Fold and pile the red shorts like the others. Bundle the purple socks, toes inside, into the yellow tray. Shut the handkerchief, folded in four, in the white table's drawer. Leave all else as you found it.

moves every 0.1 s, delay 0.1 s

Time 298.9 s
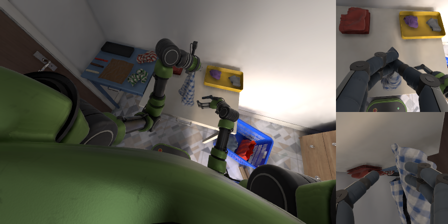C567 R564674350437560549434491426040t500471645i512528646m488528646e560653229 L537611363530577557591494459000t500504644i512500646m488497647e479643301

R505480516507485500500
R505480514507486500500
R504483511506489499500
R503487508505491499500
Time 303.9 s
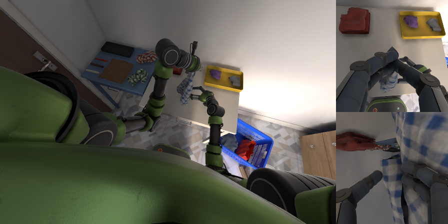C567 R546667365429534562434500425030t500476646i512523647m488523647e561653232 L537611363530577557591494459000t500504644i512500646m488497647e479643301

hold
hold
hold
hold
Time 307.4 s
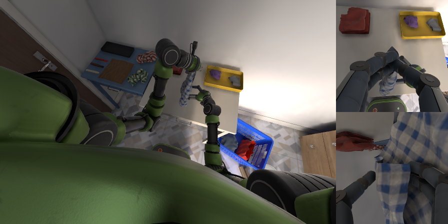C567 R541668367429534562434500425048t500467646i512532647m488531647e561653233 L537611363530577557591494459000t500504644i512500646m488497647e479643301

R502499497t500512500i500488500m500487500
R505498496t500513500i500488500m500487500
R506497495t500506499i500495499m500495499
R508497495t500518493i500486495m500486495
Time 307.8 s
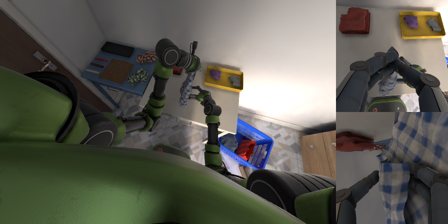C567 R542668366429534562434500425028t500477646i512522647m488521647e561653232 L537611363530577557591494459000t500504644i512500646m488497647e479643301

R509498495t500527486i500478491m500478491
R509498495t500526487i500479492m500479492
R509499495t500513494i500488496m500488496
R509499496t500504500i500494499m500494499
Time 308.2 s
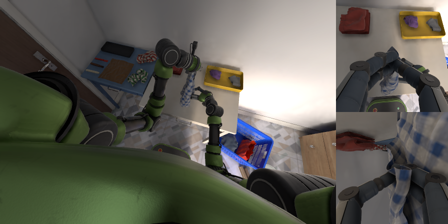C567 R545667365429534562434500425000t500497637i512507641m488506642e561653231 L537611363530577557591494459000t500504644i512500646m488497647e479643301

R509499498t500500502i500498501m500498500
R508499499t500497503i500500501m500500501
R507499499t500496503i500501501m500501501
Rt500495503i500502501m500502501
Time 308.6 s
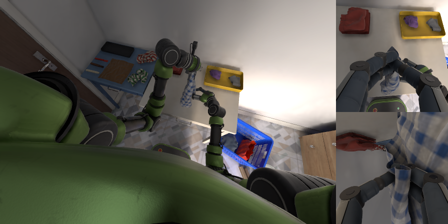C567 R548667364429534562434500425000t500496640i512507644m488506643e561653231 L537611363530577557591494459000t500504644i512500646m488497647e479643301

Rt500495503i500503502m500502502
Rm500503502
Rt500497502i500503501
hold
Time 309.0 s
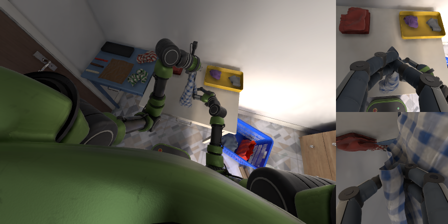C567 R549667364429534562434500425002t500491643i512509645m488509645e561653231 L537611363530577557591494459000t500504644i512500646m488497647e479643301

Rt500498501
Ri500501501
hold
Rm500501500
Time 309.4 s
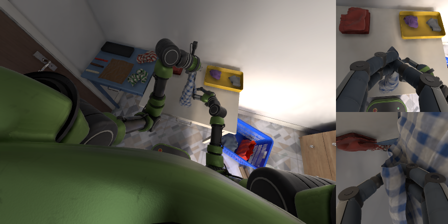C567 R549667364429534562434500425005t500489645i512511646m488510646e561653231 L537611363530577557591494459000t500504644i512500646m488497647e479643301

hold
hold
hold
hold
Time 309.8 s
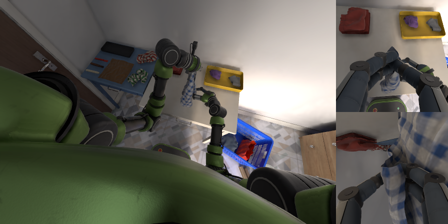C567 R549667364429534562434500425006t500488645i512512647m488510646e561653231 L537611363530577557591494459000t500504644i512500646m488497647e479643301

hold
Rt500499501
hold
hold
